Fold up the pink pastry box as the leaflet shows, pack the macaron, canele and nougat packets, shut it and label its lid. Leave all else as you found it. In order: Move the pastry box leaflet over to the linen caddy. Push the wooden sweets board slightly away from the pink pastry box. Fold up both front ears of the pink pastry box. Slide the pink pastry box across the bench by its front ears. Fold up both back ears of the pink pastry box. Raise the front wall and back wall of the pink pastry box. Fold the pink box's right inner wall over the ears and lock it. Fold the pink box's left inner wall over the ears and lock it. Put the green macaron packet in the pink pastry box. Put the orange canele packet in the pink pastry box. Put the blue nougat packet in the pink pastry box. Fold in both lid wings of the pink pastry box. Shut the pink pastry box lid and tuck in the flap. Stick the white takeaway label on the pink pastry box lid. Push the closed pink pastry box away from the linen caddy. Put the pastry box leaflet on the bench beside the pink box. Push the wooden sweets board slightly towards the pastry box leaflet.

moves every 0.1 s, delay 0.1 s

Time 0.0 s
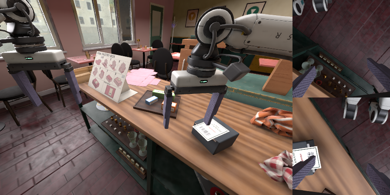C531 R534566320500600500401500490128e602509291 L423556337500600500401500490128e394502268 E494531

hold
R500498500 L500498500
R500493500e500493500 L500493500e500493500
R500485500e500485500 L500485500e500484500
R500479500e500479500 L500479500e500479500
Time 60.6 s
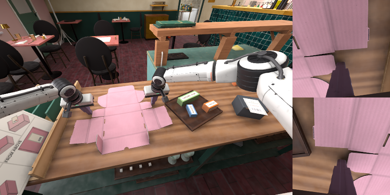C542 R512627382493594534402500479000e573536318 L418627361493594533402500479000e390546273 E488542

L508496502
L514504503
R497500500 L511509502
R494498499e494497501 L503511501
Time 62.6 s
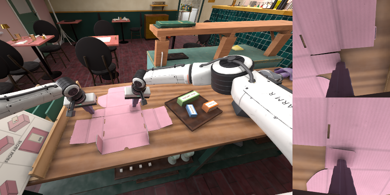C542 R482626375480593530403486479000e557539319 L420626362493594533402500479000e392546275 E488542

L490505498
L499510500
L505507501
L507501502
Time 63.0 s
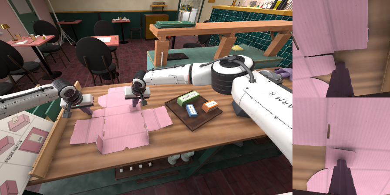C542 R482626375480593531403486479000e557539319 L418628361493594533402500479000e390547273 E488542

L507492502500500498500
L508483502501500495500e497491499
L513478503502500491500
L518477504503500488500
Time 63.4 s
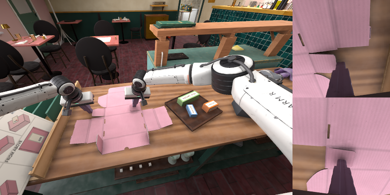C542 R482626375480593531403486479000e557539319 L420622362498594534403506478000e389544272 E488542

L525481506503501487500
L532487507502501490500
L540497508501500496500
L542503510500500501500
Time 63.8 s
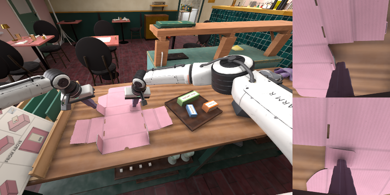C542 R482626375480593531403486479000e557539319 L433616364510592537404519479000e391544274 E488542

L538512509499500503500e527501522
L531519507
L521520505500500502500
L512518503500500502500
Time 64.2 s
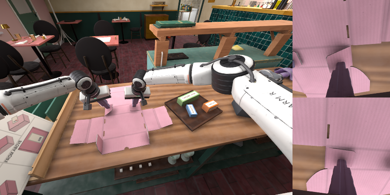C542 R482626375480593531403486479000e557538319 L445622367507593536404515479000e399545280 E488542

L505513502
L501508501
hold
R501500500 L498500499
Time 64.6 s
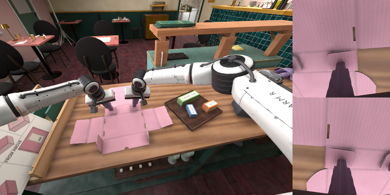C542 R482626375480593531403486479000e557538319 L448626368505593536403514479000e403548283 E488542

R505491501 L495492499
R511481503e511486500 L490481498
R522474505e520482500 L479474495
R533474507e528483499 L467473493
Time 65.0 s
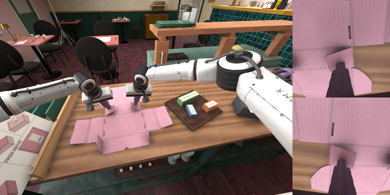C542 R487620376480593531403486479000e562534319 L443620366505593536403514479000e398545280 E488542

R538480509500500498500 L461480492499500502500
R537488508500500496500 L463487492499500503500
R523495505 L477495495499500503500
R508498502
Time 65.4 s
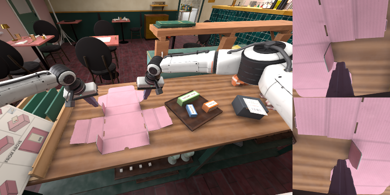C542 R501613379483593531403489479000e573530318 L428613363503593535403511479000e391542274 E488542

hold
L500500500
hold
R500499498500499499526 L500499499500502500540
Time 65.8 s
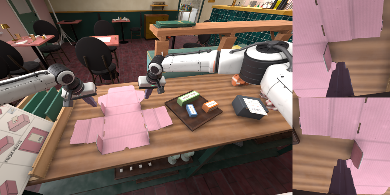C542 R501613379483593531403489479000e573530318 L428613363502594535403510479000e391542274 E488542

R498486487499490496500 L502490497497513504540
R495471472497480492500e503492499 L505479494495525508540e506484506
R487471459498474490500e497478497 L508480495494532509540
R479483451499471490500e489475497 L508489497494534510540
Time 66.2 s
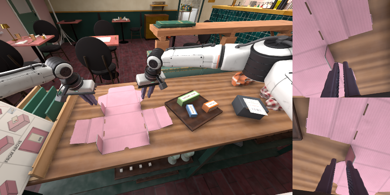C542 R499605371485595526408496460026e574527317 L430607362503595530400502504021e392538275 E488542

R472493448500470490500 L508497499495534509540
R470499446500470491500 L508500501496534509523
R468499446501470492500 L507502502497534509500
R468500446501471492500e470491499 L508504501497534509500
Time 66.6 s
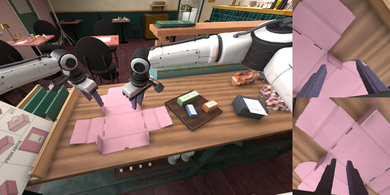C542 R487602348488597521436508424026e568520316 L433606362503598521416491553074e397536279 E488542

R468500446501471491500e465490497 L508505502497534508500
R468501446501471491500e463494496 L507504502497534508500
R468500447501471492500e462498495 L506504502497534509500
R469500447500471492500e459497492 L506503502497533509500
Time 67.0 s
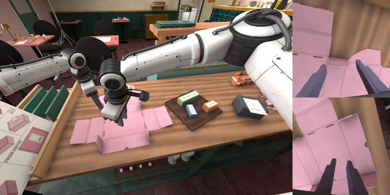C542 R473602325493598519476516404026e553516315 L436608362500599516454486588074e403537283 E488542

R468502447500472493500e457498489 L505502502498521506500
R468505449501475494500 L502501501499508502500
R469512455501484496500
R472519463500493498500
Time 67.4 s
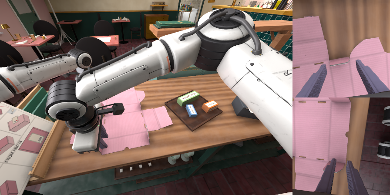C542 R459604302496598518517518403026e534516311 L438609363497599513479487597074e408537286 E488542

R482515478
R494506493499499500500
hold
R500500501500500501500
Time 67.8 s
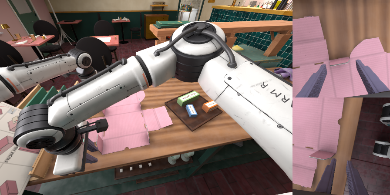C542 R453609294497598517521517404026e523520307 L438609363497599513479486597074e408537286 E488542

hold
hold
hold
Re502511504
Re503527508
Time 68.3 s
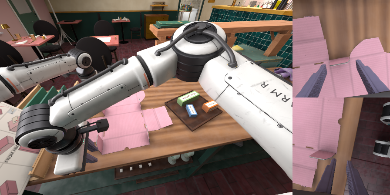C542 R453609294496598517521518404026e523520307 L438609363497599513479486597074e408537286 E488542

Re504536509
R500500500e504537507
Re502536504
Re502538501
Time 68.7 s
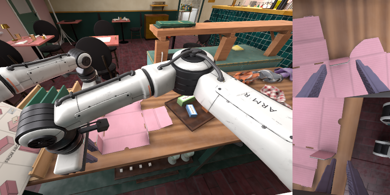C542 R453609294496598517521517404026e525533310 L438609363497599513479486597074e408537286 E488542

Re499536498
Re500537496
R500509500e499531495 L500507500
R500522501e501522496 L500518500
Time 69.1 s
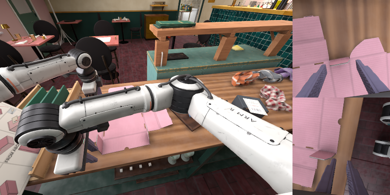C542 R453608294496598517521517404026e525549310 L438609363497599513479486597074e408537286 E488542

R500531501 L499528500
R500533501 L499529501
R499525504 L500522498
R498514509 L502512495
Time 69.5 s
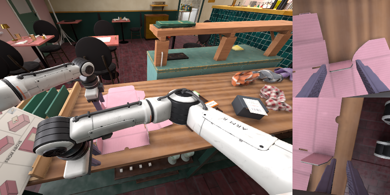C542 R453620295496598517521517404026e526558308 L438619363497599513479487597074e409542286 E488542

R497502511504500501500 L501504495
R497492511511500503500
R497486513516500504500
R497486516518500504500 L501502498
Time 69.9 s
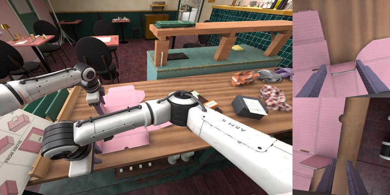C542 R452622298494597524521525405026e526558308 L438621362497599514479486597074e408543286 E488542

R496488520518501504500
R496490523518501504500
R496493524518500504500 L500502497499500500500
R496494524518500503500
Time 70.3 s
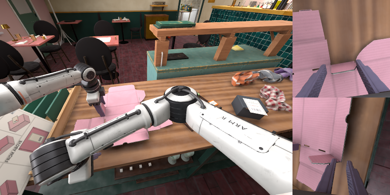C542 R450617305489587547518549415026e524554308 L438621362497599515479485597074e407543286 E488542

R496495524513501502500
R496497523506501501500
R496499524e505494504
R496503524e505494504
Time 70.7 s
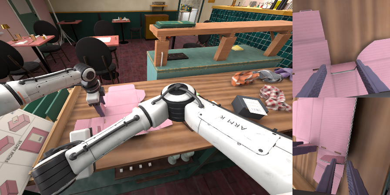C542 R448614314486577563516564425026e522552308 L438621362497599515479485597074e407543286 E488542

R498507518
R500510509
R501510503
hold
